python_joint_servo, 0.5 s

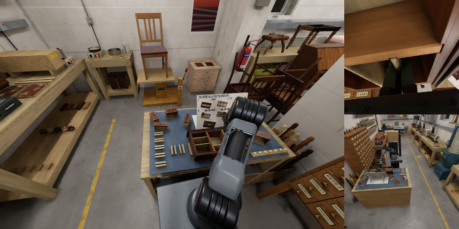R joints 38 46 97 -41 29 -90, 431 -372 863, -3 -39 -92, 100 -6 0, 5. Torso joints 531. Base. Head -11 45. Camera 20 151 1562, 70 -14 -70, -19 -98 0
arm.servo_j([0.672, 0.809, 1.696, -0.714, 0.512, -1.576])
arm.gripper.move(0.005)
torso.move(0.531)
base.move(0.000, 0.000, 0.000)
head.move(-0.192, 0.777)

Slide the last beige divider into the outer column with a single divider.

arm.servo_j([0.672, 0.816, 1.694, -0.721, 0.507, -1.568])
arm.gripper.move(0.015)
